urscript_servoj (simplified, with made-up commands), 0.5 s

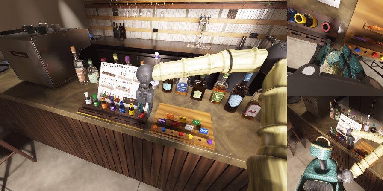R joints 119 48 63 121 104 76 -79, 625 -170 133, 1 0 -100, -57 -82 -1, 39. Torso joints 672. Base. Head -16 36. Camera 135 -24 616, 78 -22 -59, -27 -96 0
servoj([2.0800, 0.8377, 1.0985, 2.1073, 1.8160, 1.3312, -1.3770])
rq_move(165)
set_torso([0.672])
set_base([0.000, 0.000, 0.0000])
set_head([-0.2737, 0.6306])

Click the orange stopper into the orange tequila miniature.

servoj([2.0702, 0.9664, 1.0219, 2.2236, 1.7201, 1.3079, -1.3783])
set_base([0.000, 0.000, 0.0004])
